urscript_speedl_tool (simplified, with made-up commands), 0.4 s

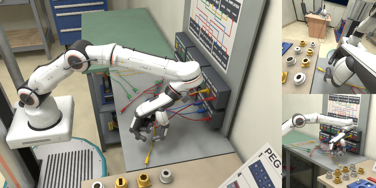R 10 704 600, -4 92 -39, -99 0 11, 4, tips 24 48 155, 25 86 157, 9 61 105, -14 57 94, -30 56 84. Base. Camera 775, -2 62 78, 100 3 0

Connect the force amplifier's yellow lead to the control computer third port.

speedl(in_tool([-0.016, 0.003, 0.049, 0.00, 0.00, 0.00]), a=5)
rq_move(247)
set_thumb([0.000, 0.000, 0.000])
set_index([0.000, 0.000, 0.000])
set_middle([0.000, 0.000, 0.000])
set_ring([0.000, 0.000, 0.000])
set_little([0.000, 0.000, 0.000])
set_base([0.000, 0.000, 0.000])
